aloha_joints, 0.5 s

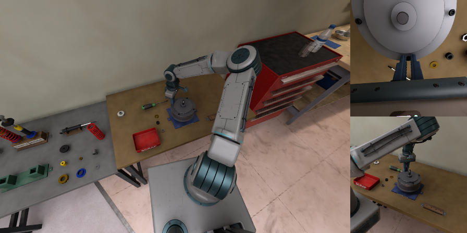R joints 39 62 61 103 -64 58 -5, 574 24 114, 0 1 -100, -81 58 1, 8. Torso joints 597. Base. Head -12 55. Camera -7 135 797, 55 -12 -82, -22 -98 0
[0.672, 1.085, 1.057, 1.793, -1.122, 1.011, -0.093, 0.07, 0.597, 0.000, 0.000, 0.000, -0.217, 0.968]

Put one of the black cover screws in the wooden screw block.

[0.705, 1.051, 1.102, 1.801, -1.089, 1.047, -0.114, 0.01, 0.597, 0.000, 0.000, 0.000, -0.216, 0.968]
